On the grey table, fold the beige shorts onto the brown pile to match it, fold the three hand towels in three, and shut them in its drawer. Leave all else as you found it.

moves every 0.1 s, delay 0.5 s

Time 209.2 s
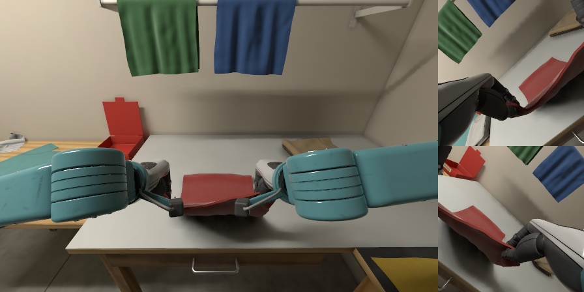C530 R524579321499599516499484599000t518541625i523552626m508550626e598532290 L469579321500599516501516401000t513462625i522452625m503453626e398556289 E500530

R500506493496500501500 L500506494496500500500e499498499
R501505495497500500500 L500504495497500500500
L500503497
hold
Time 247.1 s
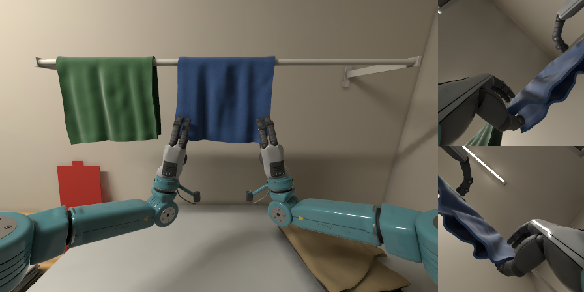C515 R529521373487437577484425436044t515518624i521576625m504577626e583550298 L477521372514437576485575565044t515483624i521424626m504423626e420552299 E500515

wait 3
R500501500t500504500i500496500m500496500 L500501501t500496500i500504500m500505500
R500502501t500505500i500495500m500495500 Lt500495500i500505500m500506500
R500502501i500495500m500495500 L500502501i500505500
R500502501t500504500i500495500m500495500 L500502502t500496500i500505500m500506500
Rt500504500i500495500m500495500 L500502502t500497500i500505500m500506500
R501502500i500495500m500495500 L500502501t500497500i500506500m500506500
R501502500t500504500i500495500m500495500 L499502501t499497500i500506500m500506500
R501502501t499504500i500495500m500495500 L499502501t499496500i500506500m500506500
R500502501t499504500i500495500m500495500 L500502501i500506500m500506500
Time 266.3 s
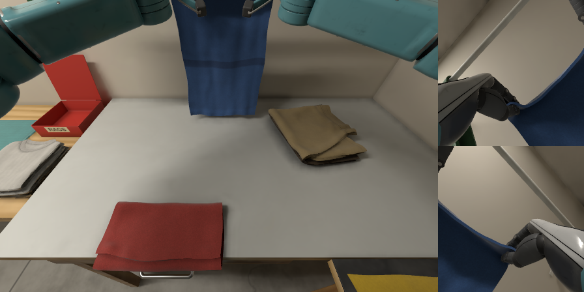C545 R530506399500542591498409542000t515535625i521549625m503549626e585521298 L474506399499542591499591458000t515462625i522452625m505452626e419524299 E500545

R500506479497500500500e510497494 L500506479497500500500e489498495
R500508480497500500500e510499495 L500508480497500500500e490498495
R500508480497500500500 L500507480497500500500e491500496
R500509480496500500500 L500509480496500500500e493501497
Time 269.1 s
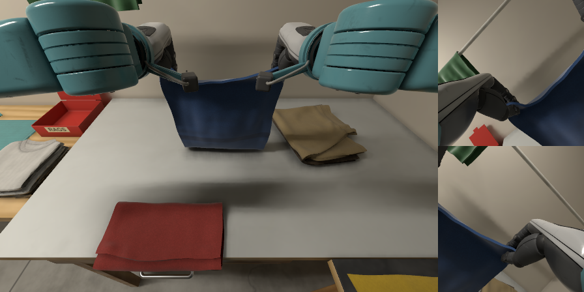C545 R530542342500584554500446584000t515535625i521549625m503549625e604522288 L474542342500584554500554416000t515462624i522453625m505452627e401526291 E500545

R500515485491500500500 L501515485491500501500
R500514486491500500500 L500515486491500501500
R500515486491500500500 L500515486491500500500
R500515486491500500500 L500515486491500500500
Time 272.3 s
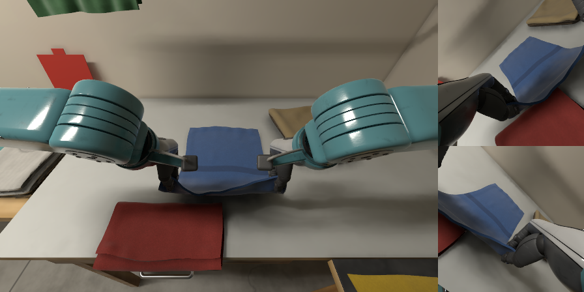C545 R531582305500598482500518598000t515535625i521549625m503548625e604533290 L474582305500598481500481402000t514461624i522453625m505452627e401537293 E500545

R504508516494500500500 L503508519494500500500
R502508517495500500500 L501509519494500500500e504502502
R501508517496500500500 L500509519496500500500
R501509518497500500500 L499508519497500500500
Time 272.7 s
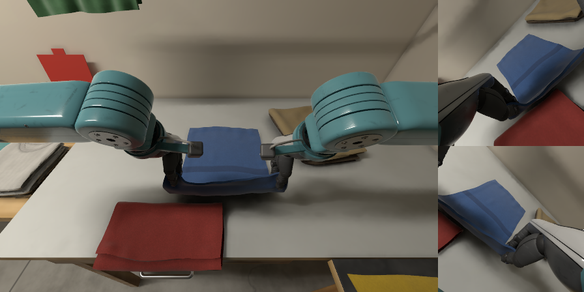C545 R533584308500597476500524597000t515535625i521549625m503548625e606535288 L475584310500597476500476403000t514461624i522453625m505452627e402539294 E500545

R500509519497500500500 L500508519498500500500
R500509520497500500500 L500509519498500500500
R500509519498500500500 L500510519497500500500
R501509519498500500500 L499510519497500500500
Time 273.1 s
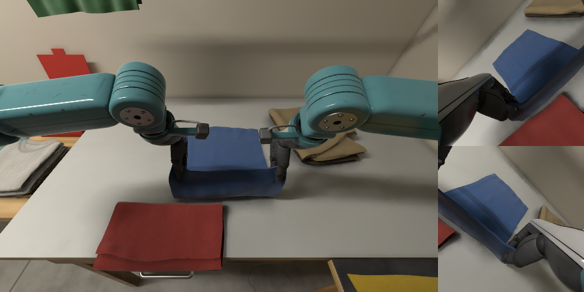C545 R534587315500595468500532595000t515535625i521549625m503548625e606537289 L476588318500595468500468405000t514461624i522453625m505452627e404540295 E500545

R501510519498500500500 L499510518498500500500
R500511518498500500500e493502505 L500510518498500500500
R500511518498500500500 L500511518498500500500
R500511518498500500500 L500512518498500500500
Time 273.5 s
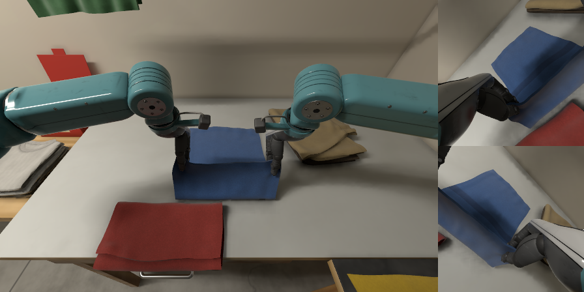C545 R534591323500593464500536593000t515535625i521549625m503548625e603540291 L476591326500593463500463407000t514461624i522453625m505452627e407543296 E500545

R500512516498500500500 L500512516498500500500
R500513515498500500500 L500513514
R501514512 L500513512499500500500
R501513510499500500500 L499513511
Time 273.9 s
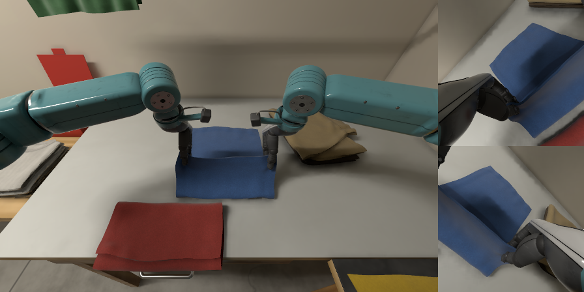C545 R534595331500592460500540592000t515535625i521549625m503548625e599541293 L476595333500592460500460408000t514461624i522453625m505452627e410545298 E500545

R500511508 L500512508499500500500
R500511506 L500511506
R500509504 L500508504
R500506503500500500500 L500505503e501499500
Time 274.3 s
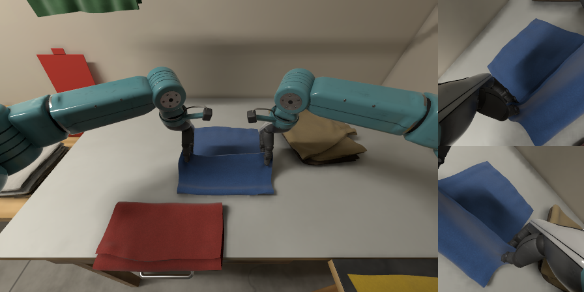C545 R534602338501590457500543590000t515535625i521549625m503548625e596544295 L476602340500590457500457410000t514461624i522453625m505452627e414548299 E500545

L499503502
hold
hold
hold
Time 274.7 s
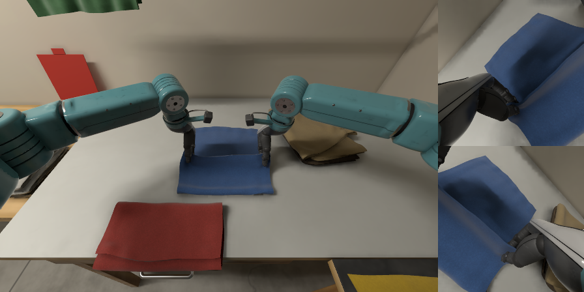C545 R534606340500590457500543590000t515535625i521549625m503548625e594546296 L476606343500590456500456410000t514461624i522453625m505452627e416550299 E500545

hold
R501501497504500500500t504534484i498481490m501492495 L500501499503499500500t505470485i497518490m500510492
R501503494507500500500t502515494i500497498m501505499 L500502497507500500500t502488494i499499499m499496497
R500503495509500500500t500492499i500517501m500516501 L500502497509500500500t501510499i500482501m499483499
R500502498509500500500t500483500i500522500m501520501 L500502499510500500500t501519500i500477501m499479500
R500501500510500500500t500480500i499523499m501521500 L500502500510500500500t501523501i499479500m500483499
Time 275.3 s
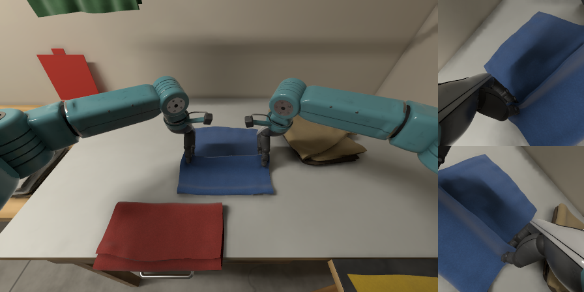C545 R534606341500590457500543590000t515535625i521549625m503548625e594547296 L476607343500590457500457410000t514461624i522453625m505452627e416549299 E500545

R500501501511500500500t500488500i500514499m501513500 L500501501511500500500t500514501i499486499m500488499
R499500501512500500500i500505500 L500500501512500500500t500505501i500494500
R500500501512500500500t500501500e507499496 L500500501512500500500i500498500m500497500
R500500501511500501500t500501500i500499500 L500501501511500500500
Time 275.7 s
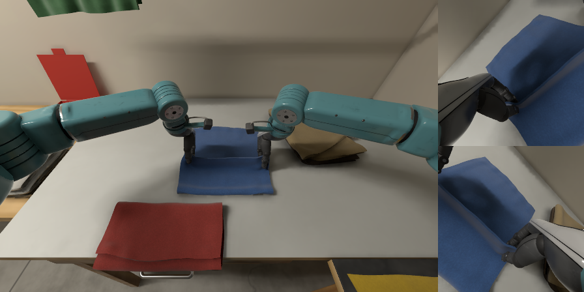C545 R534608339500595468500532595014t515531624i521561626m503561625e598547294 L476608343500595468500468405013t515467623i522439625m504438626e412550298 E500545

R500500502511500501500i500499500 L500501501511500500500t500499500i500501500
R500500501512500500500 L500500501511500500500e495500497
R500500501511500500500 L500499502511500500500
R500501502509500500500 L500500503510500500500
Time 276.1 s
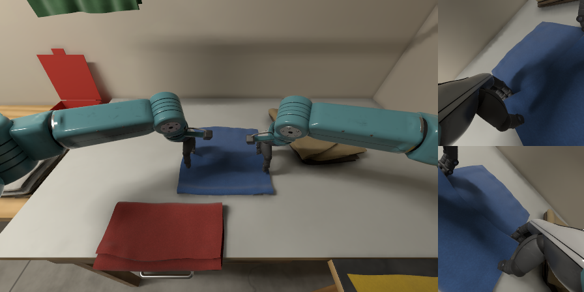C545 R534608340500598483500517598039t515519624i521575625m504574625e601548292 L476608344500599483500483401040t515481624i521426625m504427625e409551296 E500545

R500502504508500500500 L500502504508500500500
R500501508506500500500 L500502507505500500500
R500501510503500500500 L500501510503500500500
R500500511502500500500 L500500511502500500500
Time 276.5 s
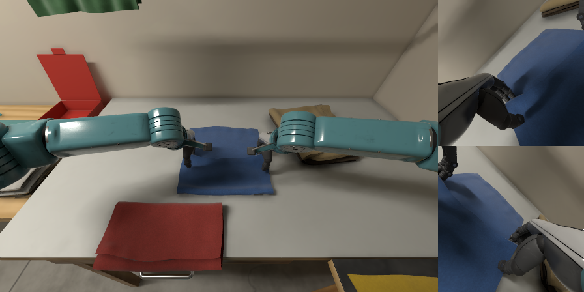C545 R534608342500600502500498600038t515520624i521573625m504574625e603549291 L476608345500600502500502400038t515480625i521427625m504426625e407552295 E500545

R500500511502500500500 L500500511502500500500
R500500511502500500500 L501499511503500500500
R500499512502500500500 L500499512
R500494513 L500494513
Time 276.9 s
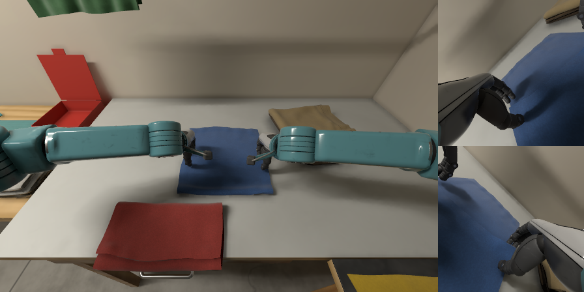C545 R534608345500599510500490599038t515520624i521573625m504574625e603551291 L476609348500599510500510401038t515480625i521427625m504426625e407553295 E500545

R500489515499500500500 L500489515499500500500
R500487519497500500500e492488507 L500487519498500500500e507489505
R500488523497500500500 L500488523497500500500e510488506
R500488526497500500500 L500489526496500500500
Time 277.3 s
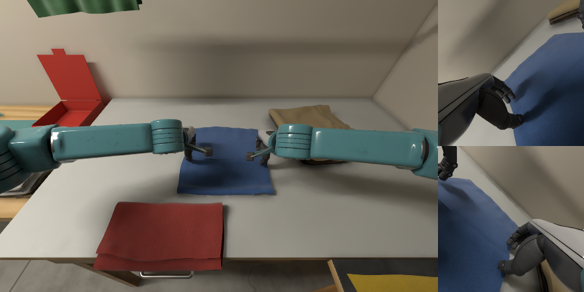C545 R534608350500599513500487599038t515520624i521573625m504574625e602552291 L476608353500599513500513401038t515480625i521427625m504426625e408554296 E500545

R500489525497500500500 L500489526497500500500
R500493522497500500500 L500492522497500499500
R500496518498500500500 L500496518498500500500
R500498511 L500498510499500500500
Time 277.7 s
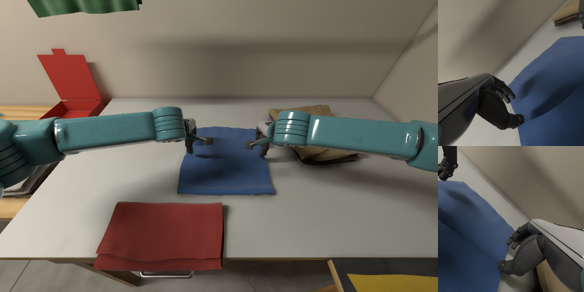C545 R534604357500599511500489599038t515520624i521573625m504574625e599548294 L476604360500599511501511401038t515480625i521427625m504426625e411550298 E500545

hold
L500500500
hold
R500501501 L500501501
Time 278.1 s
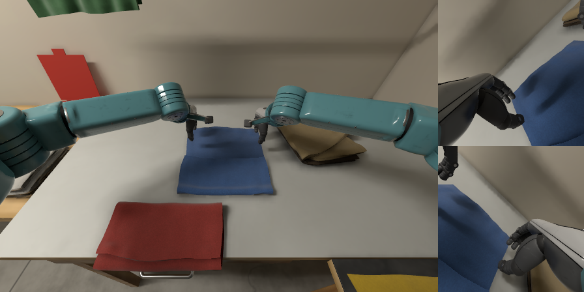C545 R534600367500600506500494600038t515520624i521573625m504574625e593546297 L476600370500600505501505400038t515480625i521427625m504426625e417548300 E500545

R500501505499500500500 L499501504
R499501510 L499501508499500500500
R497502516499500500500 L499502513
R497504520498500500500 L500504516499500500500
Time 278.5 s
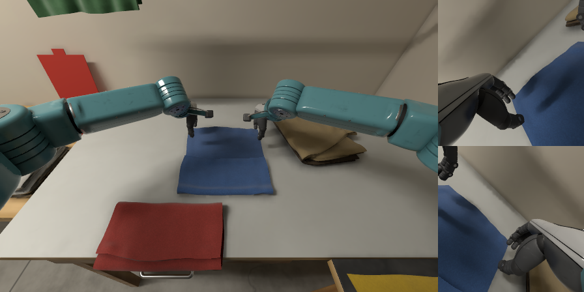C545 R534600369500600506500494600038t515520624i521573625m504574625e593546297 L476600372500600505501505400038t515480625i521427625m504426625e417548300 E500545

R498507520498500500500 L499507517498500500500
R499509520498500500500 L500510517497500500500
R500514517496500500500 L500514516496500500500
R500518514495500500500 L500517514496500500500
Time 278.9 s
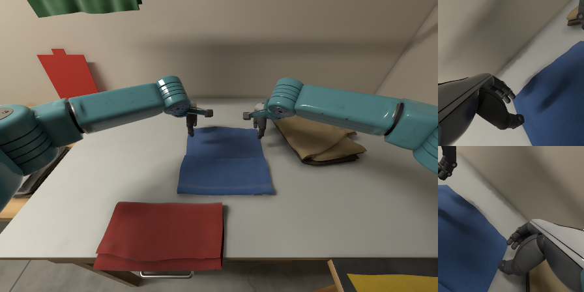C545 R533601373500600504500496600038t515520624i521573625m504574625e589546298 L476601375500600504501504400038t515480625i521427625m504426625e420548301 E500545

R500518509 L500518509497500500500
R500516504e493505502 L500516504
R500513501 L500513501
R500509501 L500509500
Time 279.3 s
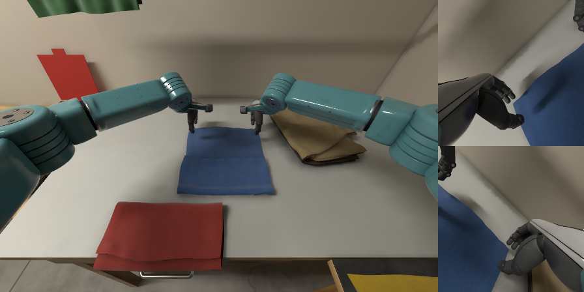C545 R533604380500600500500500600038t515520624i521573625m504574625e581549301 L475604381500600500501500400038t515480625i521427625m504426625e428550302 E500545

L500505500
Lm500500501
hold
hold
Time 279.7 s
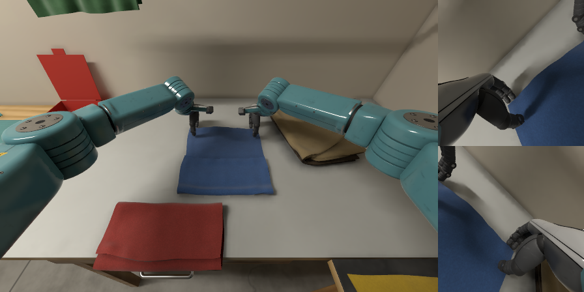C545 R533611383500600496500504600038t515520624i521573625m504574625e576551302 L475611384500600496501496400038t515480625i521427625m504426625e433554303 E500545

Rt500505500i500496500m500496500 Lt500495500i500504501m500504501
Li500504500
Lt500495500i500505500m500505500
Rt500504500i500496500m500496500 Lt500495500i500506500m500505500
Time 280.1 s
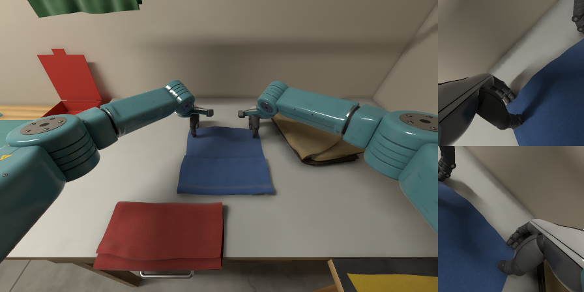C545 R533612383500600498500502600037t515520624i521572625m504573625e576551302 L476612385500600497501497400038t515480625i521427625m504427625e433554303 E500545

Rt500504500i500496500m500496501 L499504499500500500500t500495500m500505500
Rt500504500i500496500 Lt500495500i500505500m500505500
R500504498500500500500t500504500i500496500m500496500 Lt500494500i500506500m500505500e499497500
Rt500505500i500496500m500495500 L500504499t500494499i500506499m500505500
Rt500505500i500496500m500495500 Lt500494500i500506500
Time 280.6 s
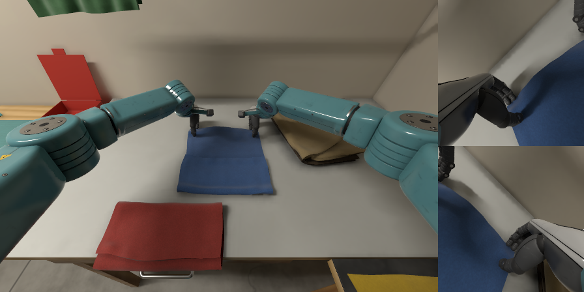C545 R533612384500600498500502600029t515524624i521569625m504569625e576551302 L476612385500600497501497400029t515476625i521432625m504432625e433554303 E500545

Rt500505500i500496500m500496500 Lt500494500i500506500m500504501
Rt500505500i500496500m500496500 Lt500495500m500504500
Rt500505500i500496500m500496500 L499503500500500500500t500493499i500506499m500505500
Rt500506499i500496500m500496500 Lt500493499i500506499m500505500
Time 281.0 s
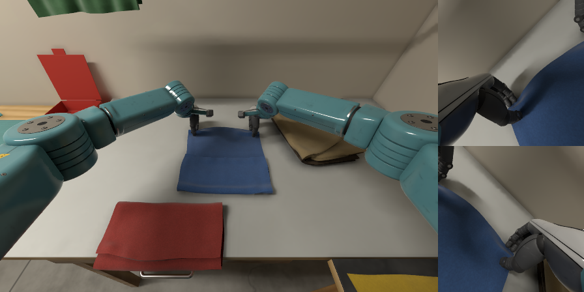C545 R533612383500600498499502600019t515529625i521564625m504563625e577551302 L475612385500600498500498400016t515470625i521440625m504439625e432553303 E500545

Rt500506499i500496500m500496500 Lt500493499i500506499m500505500
R501503499500500500500t500506499i500495500m500496500 Lt500498500i500506500m500505500
Rt500505500i500495500m500495500 Lt500498499i500506499m500506500
Rt500505500i500495500m500495500 L500504499i500506498m500506499
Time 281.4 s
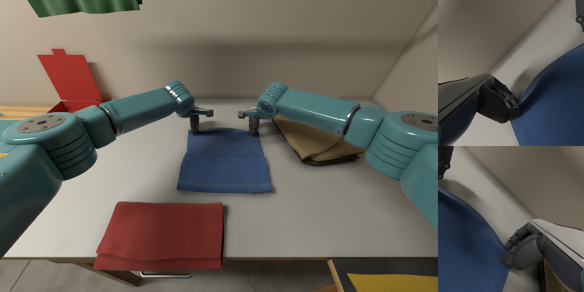C545 R533612383500600498499502600011t515533625i521560625m504558625e577551302 L476612385500600498500498400008t515466625i521444626m504443625e432553303 E500545

Rt500501500i500494500m500494500 Lt500495499i500504499m500502499
Rt500501499i500493499m500494499 L499504499t501482495i499509497m500505497
Ri500492498m500499499 Lt503469488i498517492m501508495
Rt501519495i499490496m500495497 Lt504460481i497524487m501512493
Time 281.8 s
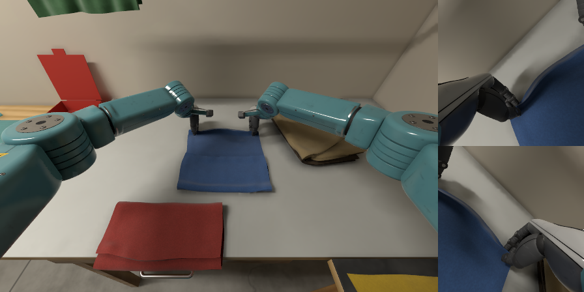C545 R533612383499600499499501600005t515536625i521556626m504555626e577551302 L475612385500600498500498400004t515467626i521448626m504447626e432553303 E500545

R500503499500500499500t503532488i498483492m501491495 L499503500501500501500m501512493
R500496497503500499500t505541480i498478487m501487493 L499496498503500501500
R500488496506500500500i497477487 L499488495506500500500i498525487
R500485494508500500500i496477488 L499484494508500500500
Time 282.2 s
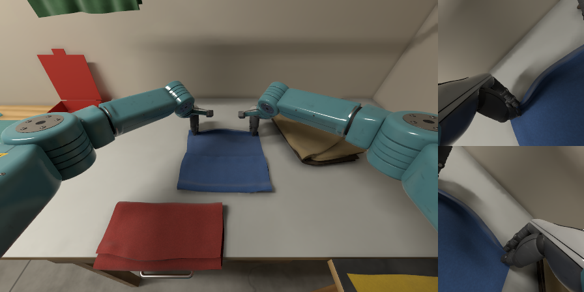C545 R533612383499600499499501600004t515533626i521551626m504552626e577551302 L476612384500600498500498400001t515466625i521450626m504449625e432553303 E500545

R501487492508500500500t504538481 L500486493508500500500
R501493495505500500500 L500493495
R500498499 L500498498502500500500
hold
